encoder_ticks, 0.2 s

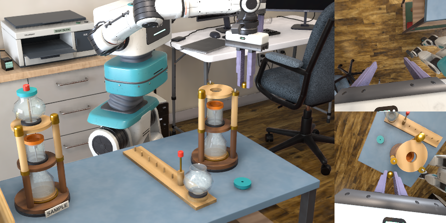R joints 121 27 -116 68 -61 90 139, 556 -211 275, 1 1 -100, -97 26 -1, 22. L joints 118 71 -98 105 -76 106 2, 400 381 258, 0 1 -100, -54 -84 0, 100. Torso joints 393. Base. Camera 950 -1609 779, -40 83 -39, 90 43 -2
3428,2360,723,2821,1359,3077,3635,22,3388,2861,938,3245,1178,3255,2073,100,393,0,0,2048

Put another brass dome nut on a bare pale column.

3458,2412,727,2849,1349,3112,3571,13,3387,2861,938,3245,1178,3255,2072,100,393,0,0,2048
